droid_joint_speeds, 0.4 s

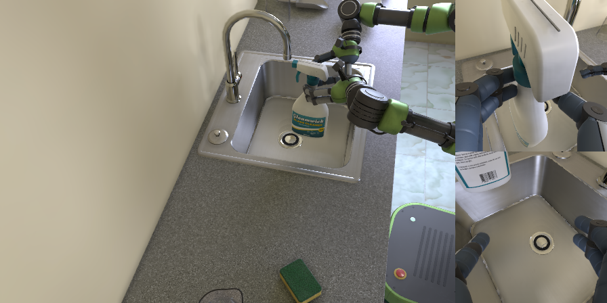R joints 3 16 68 56 -106 1, 579 -55 997, 38 73 -57, 91 -39 11, 100, tips 0 -59 146, 12 58 147, -12 58 147. L joints 8 -10 115 65 -79 37, 558 131 1136, 84 -31 -44, -36 -93 -2, 23, tips 0 18 144, 12 -20 146, -12 -22 146. Torso joints 816. Camera 323 1001 1954, 34 -54 -77, -90 -42 -10

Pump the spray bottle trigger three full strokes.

[-0.02, -0.24, 0.13, 0.69, 0.04, 0.02, 0.21, 0.000, 0.000, 0.000, 0.000, 0.000, 0.000, 0.000, 0.000, 0.000, -0.01, 0.27, -0.72, 0.15, -0.49, -0.65, 0.94, 0.000, 0.000, 0.000, 0.000, 0.000, 0.000, 0.000, 0.000, 0.000, 0.000]
